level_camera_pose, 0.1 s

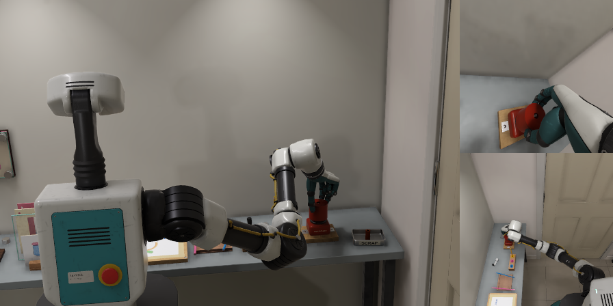R 226 886 1866, -2 100 -1, 60 2 80, 48, tips 15 14 124, 24 76 126, 7 76 125, -10 42 56, -22 42 51. Base. Camera 992, -2 36 93, 100 4 0
R556721716498600499560502580048t500500500i500500500m500500500r500500500l500500500 B500500500

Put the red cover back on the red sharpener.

R556724716498600500560501580033t501515498i499492499m500492498r500500501
